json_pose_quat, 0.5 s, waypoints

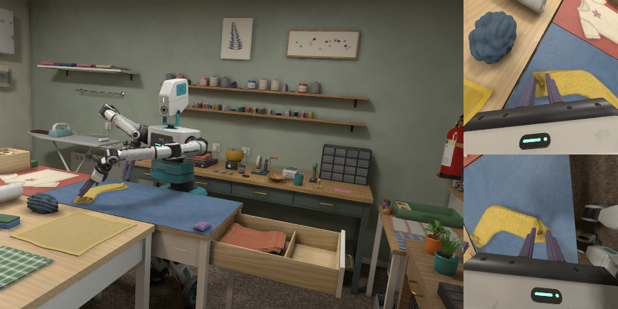R 349 -80 203, 33 -2 -94, -94 4 -33, 26. L 690 53 202, 25 -58 -77, -64 -70 32, 26. Base. Camera 1522 1558 724, -80 -58 -17, -60 80 8
{"right": {"position": [0.349, -0.080, 0.203], "rotation": [0.115, -0.682, 0.712, -0.124], "gripper": 0.026}, "left": {"position": [0.690, 0.053, 0.202], "rotation": [0.252, 0.895, -0.294, 0.223], "gripper": 0.026}, "base": [0.000, 0.000, 0.000]}

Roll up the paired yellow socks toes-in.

{"right": {"position": [0.369, -0.082, 0.249], "rotation": [0.048, -0.691, 0.720, -0.053]}, "left": {"position": [0.670, 0.053, 0.250], "rotation": [0.182, 0.899, -0.317, 0.241]}}
